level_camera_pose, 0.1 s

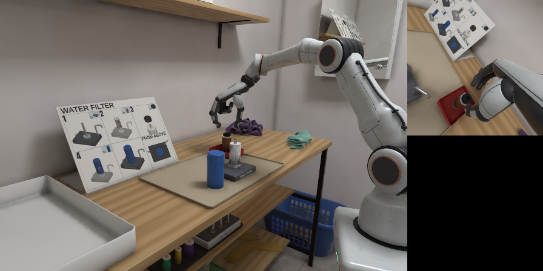R 110 271 1272, 1 100 0, -99 1 17, 56, tips 21 28 177, 34 105 178, 9 105 178, -14 57 94, -31 55 85. Base. Camera 1240, 0 25 97, 100 -2 0
R528568568501600500401501517056t500500500i500500500m500500500r500500500l500500500 B500500500

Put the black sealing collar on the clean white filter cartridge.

R528571568501600500401501517048t501507499i500498500m500499500r500501498l501501498
